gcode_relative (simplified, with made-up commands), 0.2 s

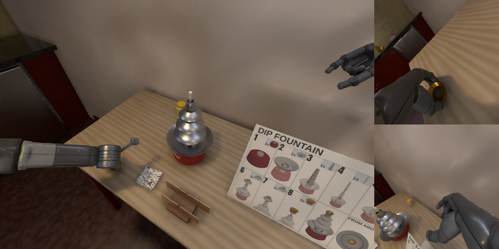R 540 -284 443, -1 66 -75, 100 2 0, 40, tips 15 8 124, 15 84 125, 6 44 74, -10 40 66, -21 39 60. L 397 400 16, 0 0 -100, -55 -83 0, 34, tips 15 -23 124, 24 -72 125, 6 -71 125, -10 -41 58, -21 -40 53. Base. Head 11 45. Camera 72 16 662, 70 14 -70, 20 -98 0

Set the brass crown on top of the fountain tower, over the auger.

T2 G91 G1 X-0.2 Y0.8 Z12.7 A0.0 B0.0 C0.0 S19.0
T2 M100 (little) -0.3 -0.8 -1.8
